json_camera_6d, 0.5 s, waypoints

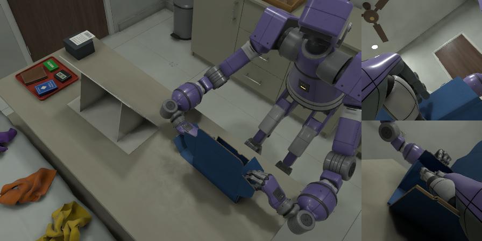R 85 125 1365, 33 86 39, 59 14 -80, 30, tips 56 104 74, 26 143 97, 4 154 101, -16 146 97. L 253 199 1150, -67 -25 70, 26 81 53, 49, tips 16 10 123, 21 -54 126, 4 -54 125, -13 -55 121. Base. Camera 1121, 3 -64 -77
{"right": {"position": [0.085, 0.125, 1.365], "rotation": [0.738, -0.496, 0.458, 0.587, 0.137, -0.798], "gripper": 0.030, "thumb": [0.056, 0.104, 0.074], "index": [0.026, 0.143, 0.097], "middle": [0.004, 0.154, 0.101], "ring": [-0.016, 0.146, 0.097]}, "left": {"position": [0.253, 0.199, 1.150], "rotation": [0.696, -0.540, 0.473, 0.262, 0.805, 0.532], "gripper": 0.049, "thumb": [0.016, 0.010, 0.123], "index": [0.021, -0.054, 0.126], "middle": [0.004, -0.054, 0.125], "ring": [-0.013, -0.055, 0.121]}, "base": [0.000, 0.000, 0.000]}

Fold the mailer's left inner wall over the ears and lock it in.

{"right": {"position": [0.084, 0.131, 1.375], "rotation": [0.742, -0.506, 0.441, 0.588, 0.174, -0.790], "gripper": 0.026, "thumb": [0.056, 0.104, 0.074], "index": [0.029, 0.136, 0.105], "middle": [0.004, 0.154, 0.102], "ring": [-0.023, 0.138, 0.103]}, "left": {"position": [0.241, 0.199, 1.165], "rotation": [0.697, -0.540, 0.471, 0.444, 0.842, 0.307], "gripper": 0.047, "thumb": [0.016, 0.008, 0.123], "index": [0.021, -0.055, 0.126], "middle": [0.004, -0.054, 0.125], "ring": [-0.012, -0.056, 0.122]}, "base": [0.000, 0.000, 0.000]}
